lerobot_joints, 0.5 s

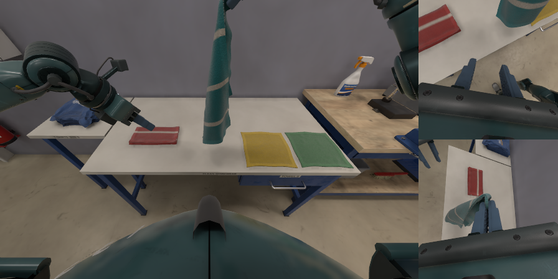R joints 105 24 -56 67 -80 84 -61, 568 -53 1433, 34 67 -66, 81 14 57, 4. L joints 89 66 -75 125 -92 74 20, 438 194 1172, 38 -32 -87, -64 -77 0, 44. Torso joints 508. Base. Head 0 46. Camera 110 0 1437, 70 0 -72, 0 -100 0
{"right_j1.pos": 105.2, "right_j2.pos": 24.0, "right_j3.pos": -56.4, "right_j4.pos": 66.6, "right_j5.pos": -79.5, "right_j6.pos": 84.4, "right_j7.pos": -61.3, "right_grip.pos": 3, "left_j1.pos": 89.4, "left_j2.pos": 65.6, "left_j3.pos": -74.7, "left_j4.pos": 124.7, "left_j5.pos": -91.7, "left_j6.pos": 74.4, "left_j7.pos": 20.2, "left_grip.pos": 40, "t1.pos": 507.7, "forward.pos": 0.0, "left.pos": 0.0, "turn_left.pos": 0.0, "pan.pos": 0.0, "tilt.pos": 45.8}

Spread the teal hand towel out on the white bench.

{"right_j1.pos": 104.9, "right_j2.pos": 24.9, "right_j3.pos": -55.6, "right_j4.pos": 70.4, "right_j5.pos": -80.4, "right_j6.pos": 85.0, "right_j7.pos": -78.1, "right_grip.pos": 6, "left_j1.pos": 89.4, "left_j2.pos": 65.6, "left_j3.pos": -74.7, "left_j4.pos": 124.7, "left_j5.pos": -91.7, "left_j6.pos": 74.4, "left_j7.pos": 20.2, "left_grip.pos": 40, "t1.pos": 507.7, "forward.pos": 0.1, "left.pos": -0.1, "turn_left.pos": 0.0, "pan.pos": -0.1, "tilt.pos": 45.8}
